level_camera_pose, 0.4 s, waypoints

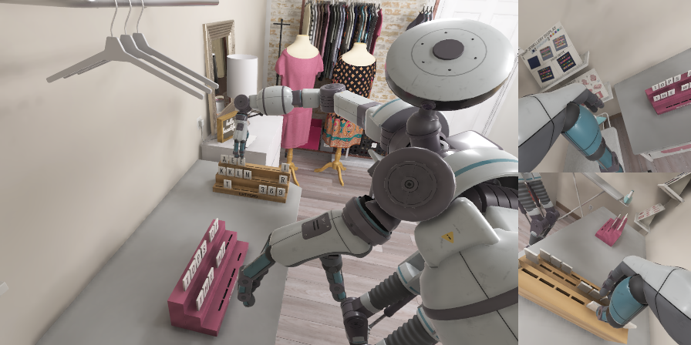R -59 697 1401, 2 99 12, -22 12 -97, 23, tips 22 36 153, 30 80 155, 5 80 154. L 75 399 317, 1 100 1, 100 -1 -2, 119, tips 21 14 152, 30 -130 154, 6 -130 154. Base. Camera 894, 2 50 87, 100 -5 0
R485674600502599512478512403023t500500500i500500500m500500500 L519600329501600501600499498119t500500500i500500500m500500500 B500500500

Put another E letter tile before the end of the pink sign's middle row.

R485681601502599512478512403006t500509501i500490500m500491501
